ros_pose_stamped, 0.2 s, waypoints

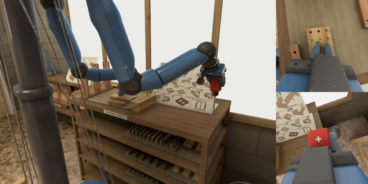R 575 -414 230, 70 6 -71, 8 -100 0, 46. L 468 229 61, 4 64 -77, 100 -7 0, 19. Base. Camera -261 -782 455, 63 72 -30, 74 -67 -3
right_pose: {position: {x: 0.5751, y: -0.4141, z: 0.2304}, orientation: {x: -0.923, y: -0.036, z: -0.382, w: 0.016}}
right_gripper: {position: 0.0461}
left_pose: {position: {x: 0.4677, y: 0.2287, z: 0.0609}, orientation: {x: -0.687, y: -0.642, z: -0.248, w: 0.233}}
left_gripper: {position: 0.0190}
base: {forward: 0.0000, left: 0.0000, turn_left: 0.000}

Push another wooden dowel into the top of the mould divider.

right_pose: {position: {x: 0.5745, y: -0.4140, z: 0.2314}, orientation: {x: -0.923, y: -0.036, z: -0.383, w: 0.016}}
right_gripper: {position: 0.0365}
left_pose: {position: {x: 0.4671, y: 0.2288, z: 0.0604}, orientation: {x: -0.687, y: -0.642, z: -0.248, w: 0.233}}
left_gripper: {position: 0.0000}
base: {forward: 0.0001, left: 0.0001, turn_left: 0.000}
